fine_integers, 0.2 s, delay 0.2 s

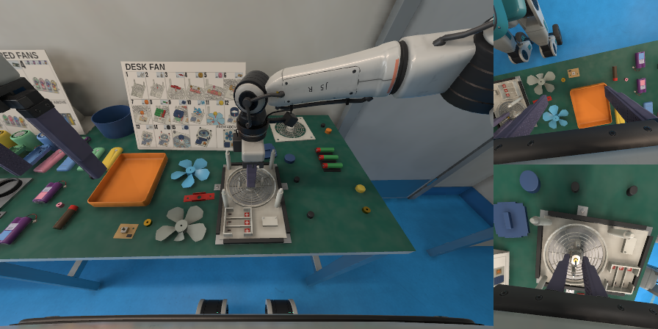R 450 -12 48, 0 0 -100, -100 -2 0, 28. L 333 325 231, 0 0 -100, 5 100 0, 128. Base. Head 0 48. Camera 149 0 443, 67 0 -74, 0 -100 0
45002,-1236,4791,22400,-21990,-56,2822,33314,32481,23096,-712,-31395,-6,12800,0,0,0,-2,8363

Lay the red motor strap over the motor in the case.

43605,-4632,12099,22402,-21972,-76,4022,35999,26273,17578,-7682,-30493,28,7132,5,-6,-3,2,8357
